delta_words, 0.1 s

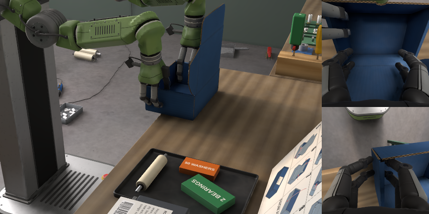R -7 618 1224, 10 98 19, 45 -21 87, 10, tips 18 -12 145, 18 14 145, -18 16 145, -18 -10 144. L 107 543 1288, 3 100 3, 43 -4 90, 105, tips 19 61 147, 18 -60 147, -18 -61 147, -18 61 147. Base. Camera 1409, 0 46 89, 100 -1 0

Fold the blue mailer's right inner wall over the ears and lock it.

R right 1 up 5 open 7t500495501i500505501m500504500r500494500 L right 9 down 6 away 20 tipnear 1 tipleft 1 close 14t500495500i500511500m500511500r500489500 B500500500
